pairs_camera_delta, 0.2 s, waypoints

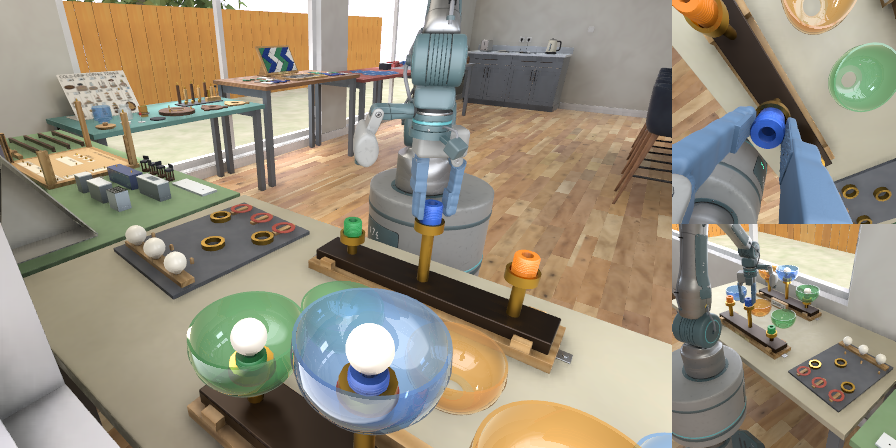R 154 -25 712, -1 90 43, -100 2 -6, 36. Base. Camera 484, 1 -90 -44

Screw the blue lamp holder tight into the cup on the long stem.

position x=-2 y=-1 z=+2 rotation rx=+0.1 ry=-0.2 rz=-0.1 grip=+10 | base forward=+0 left=+0 turn_left=+0.0
